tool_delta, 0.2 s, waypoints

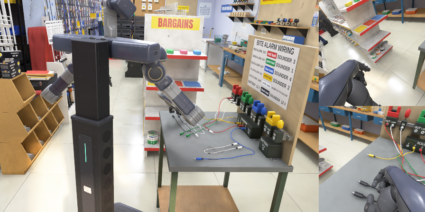R 138 618 1627, -10 88 47, 98 0 22, 8, tips 17 30 106, 18 64 108, 7 43 74, -10 40 66, -21 39 60. L -330 480 1701, 25 97 -7, -28 0 -96, 72, tips 15 12 123, 15 -106 124, 6 -44 74, -10 -40 66, -21 -39 59. Base. Camera 661, 2 33 94, 100 -5 0

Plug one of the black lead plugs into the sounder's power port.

R506499511500489501501t500500500i500500500m500501499l500500500 L500500500500500500500t500500500i500500500m500500500r500500500l499500500 B500500500
